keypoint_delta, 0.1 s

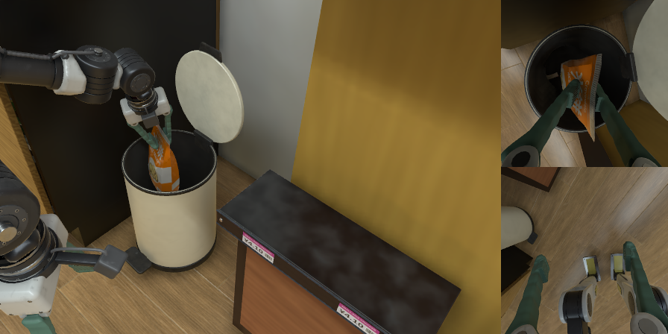R -195 549 282, 9 99 11, 8 10 -99, 124. L -183 728 843, 12 95 29, 92 -21 33, 16. Camera 1142, 4 69 72, 100 -6 0

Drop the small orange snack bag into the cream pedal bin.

L500500500536492513464508487
